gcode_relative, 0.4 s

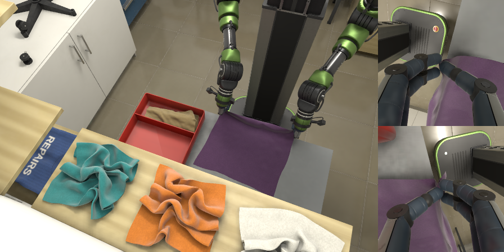R 295 -155 68, -17 0 -98, -98 10 17, 0, tips 0 -6 144, 12 6 145, -12 6 146. L 294 167 68, -17 0 -98, 98 11 -17, 0, tips 0 7 143, 12 -8 145, -12 -8 145. Base. Camera 968 38 1183, -42 -24 -88, -38 92 -8

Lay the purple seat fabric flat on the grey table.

T1 G91 G1 X-0.4 Y-0.4 Z-13.1 A0.2 B-1.2 C0.5 S0.0
T2 G91 G1 X-0.1 Y-0.6 Z-12.3 A0.0 B-1.2 C-0.7 S0.0
